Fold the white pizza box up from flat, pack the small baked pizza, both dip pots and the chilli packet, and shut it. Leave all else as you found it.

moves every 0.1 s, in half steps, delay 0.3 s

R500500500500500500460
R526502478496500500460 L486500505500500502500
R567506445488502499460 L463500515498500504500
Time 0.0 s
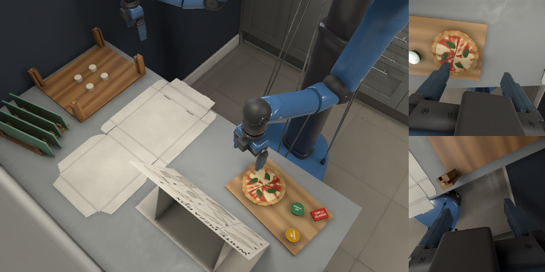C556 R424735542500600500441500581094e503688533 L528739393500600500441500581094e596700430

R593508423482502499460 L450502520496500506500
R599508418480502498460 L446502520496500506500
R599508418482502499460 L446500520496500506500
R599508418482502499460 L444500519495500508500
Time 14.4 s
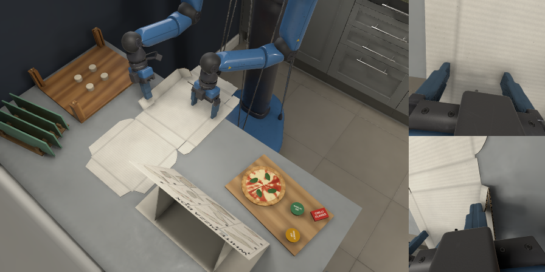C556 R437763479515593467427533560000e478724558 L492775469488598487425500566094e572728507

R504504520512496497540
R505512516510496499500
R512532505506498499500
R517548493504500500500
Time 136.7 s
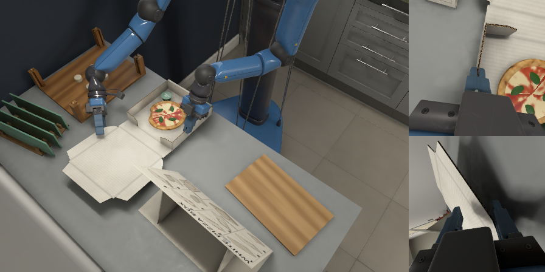C556 R398763432512548413483587546056e445697528 L477764436470588462422501563002e566721493

R507492507493476534500 L498510500503502490500
R507490507493476532500 L498504500497502492500
R507490507495478532500 L500504502495502492500
R507490509495478534500 L500504502495502492500
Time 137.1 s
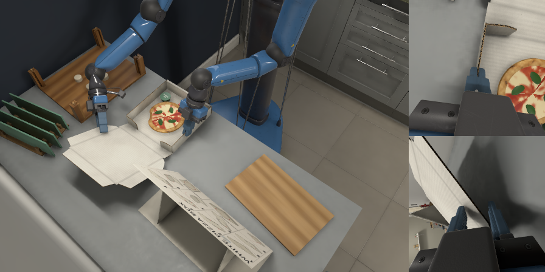C556 R399762433515547413455582537041e446700530 L476767435475591467422501562002e562721491

R507492507493476534500
R508492505494478530500
R504494502497488518500
hold
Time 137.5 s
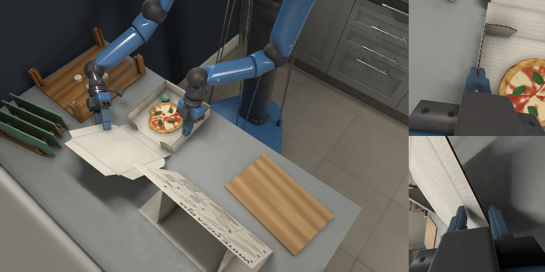C556 R401760435518548414431568523041e448701531 L476768435479591465422506562002e560720490

hold
hold
R505488506497488512500
R509476513494476524500
R509472517494472526500
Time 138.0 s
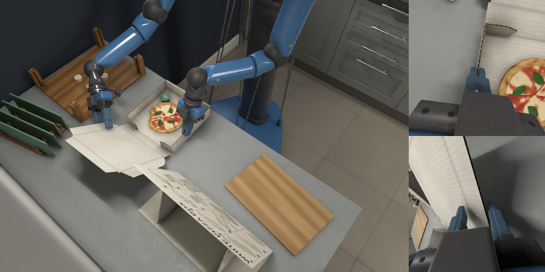C556 R401759435519548415422560516040e448702532 L476768435479591465422506562002e560720490

R509474517494470526500
R507472515492470527500
R507472515492472527500
R509472517494472526500
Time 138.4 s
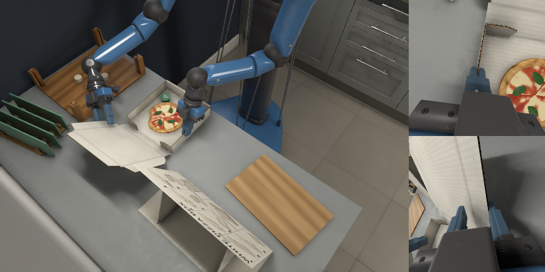C556 R403755438525549416413549502041e448703534 L476768435479591465422506562002e560720490

R510468519496470526500
R512464523496470528500
R514462525496470528500
R516460529496470526500 L500502500498500498500
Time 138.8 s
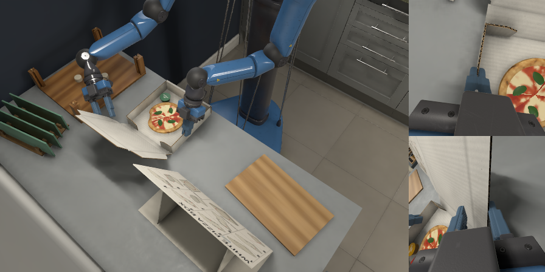C556 R404749441533550420407530480041e448703535 L476768435479591465422506562002e560720490

R515458531496470526500
R515458531496470526500
R514460527496472524500 L502502500
R511476517499482514500
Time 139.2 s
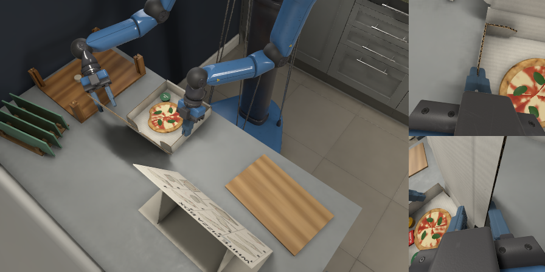C556 R407741447539556427409509459040e449705537 L476768435479591465422507562002e560720490

hold
hold
hold
R512482519499496512500
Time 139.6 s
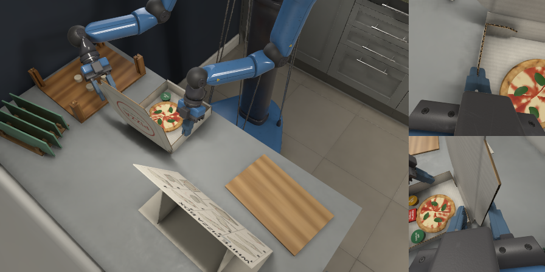C556 R410734453543561433418494442040e450706538 L476768435479591465422507562002e560720491

R523464538498490524500
R528458545498488526500
R528460545500488526500
R526464544500488528500
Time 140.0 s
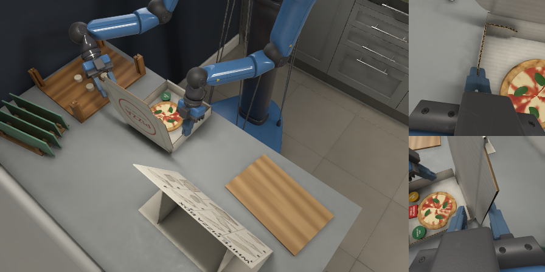C556 R412731456540564434421489440040e451707539 L476768435479591465422507562002e560720491

R527468542500488528490
R529480539504490528500
R531494535505492531500
R534506531505496531500
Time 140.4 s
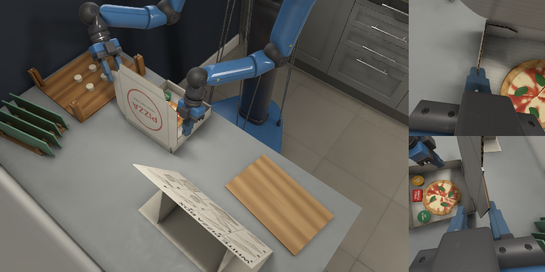C556 R418723466531571437430472434040e459712544 L476768435479591465422507562002e560720491

R532510527507498531481
R519508514504498518500 L500502500498500498500
R504502496501498506489
R495498486
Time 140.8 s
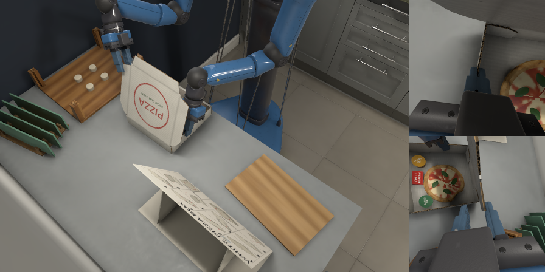C556 R424721474516579441441460430024e467716549 L476768435480591465422507562003e560720491

R493498485
R497500488
hold
R502502494
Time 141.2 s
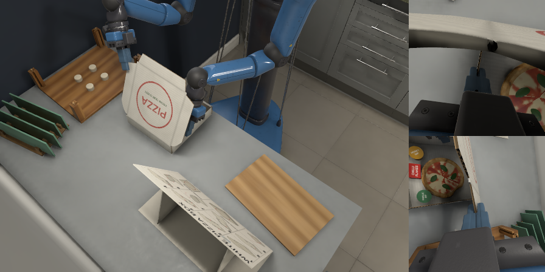C556 R425721474512581442444457429005e470717550 L476768435480591464422507562003e560720491

R502504496500500498495
hold
hold
R500502494
hold
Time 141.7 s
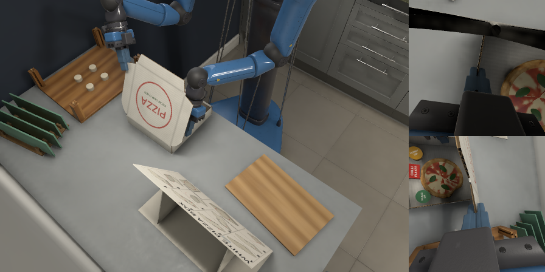C556 R424721473512581442444457429005e469717549 L476768435480591464422507562003e560720491

R502502494500500500500
hold
hold
hold
